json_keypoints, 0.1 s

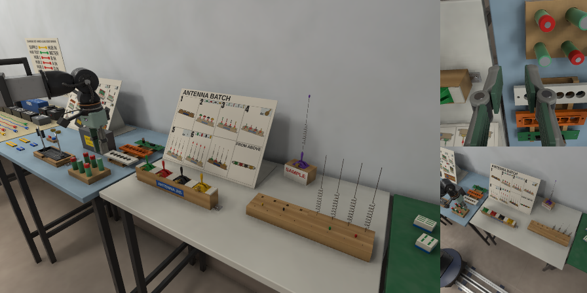R 254 553 122, 0 1 -100, -100 3 0, 24. Base. Camera 1034 119 476, -51 76 -41, 83 55 -2
{"arm": {"points": [253.6, 551.9, 242.1, 276.1, 552.7, 122.2, 231.9, 553.9, 122.1]}, "base": [0.0, 0.0, 0.000]}

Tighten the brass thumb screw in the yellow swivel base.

{"arm": {"points": [293.7, 531.7, 259.9, 314.9, 542.8, 140.2, 272.4, 555.3, 142.1]}, "base": [0.1, 0.0, 0.000]}
